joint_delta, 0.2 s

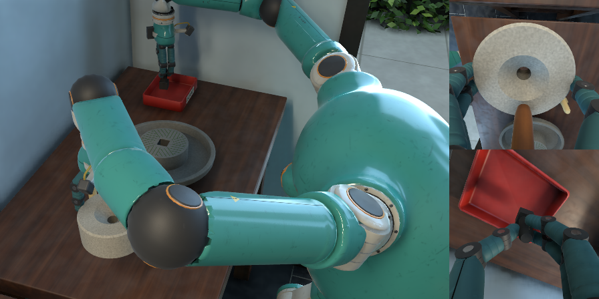R joints 90 88 -55 77 -83 96 74, 542 -475 897, -1 4 -100, -47 88 4, 6, tips 0 -13 145, 12 9 146, -12 12 147. L joints 140 71 -96 104 -63 88 53, 477 175 979, -6 1 -100, 99 -12 -6, 110, tips 0 64 147, 12 -64 147, -12 -63 147. Torso joints 374. Base. Camera 222 827 1660, 8 -79 -61, -99 -15 6

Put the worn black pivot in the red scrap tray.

R466499495508496459498494t500515493i500489495m500486494 L504500502498504506500485t500461500i500531502m500530502
